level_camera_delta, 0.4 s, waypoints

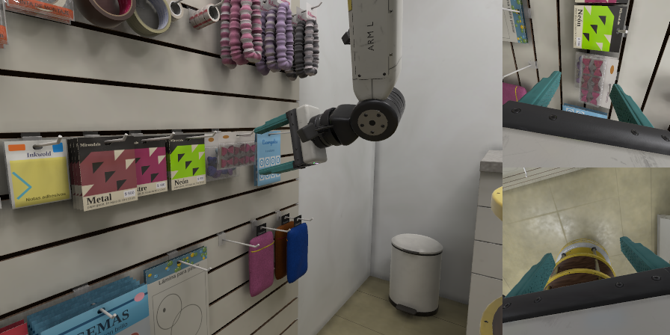R 304 -54 763, 0 100 0, 65 0 76, 110. L 28 54 677, -69 28 66, -10 -95 30, 84. Camera 1009, 0 14 99, 100 2 0

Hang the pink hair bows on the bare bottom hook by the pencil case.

R500500500 L495512517525490504500
